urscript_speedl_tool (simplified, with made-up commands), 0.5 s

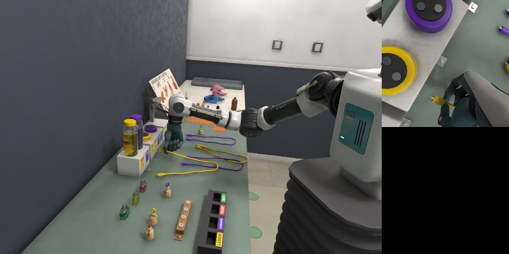R -81 538 1032, -24 71 -66, 18 70 69, 0, tips 17 37 106, 20 54 108, 7 45 63, -10 43 55, -22 42 50. Base. Camera 573, 2 37 93, 100 -5 0

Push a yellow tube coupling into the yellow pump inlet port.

speedl(in_tool([0.023, 0.002, 0.006, 0.00, -0.02, 0.00]), a=5)
rq_move(254)
set_thumb([0.000, 0.000, 0.000])
set_index([0.000, 0.000, 0.000])
set_middle([0.000, 0.000, 0.000])
set_ring([0.000, 0.000, 0.000])
set_little([0.000, 0.000, 0.000])
set_base([0.000, 0.000, 0.000])
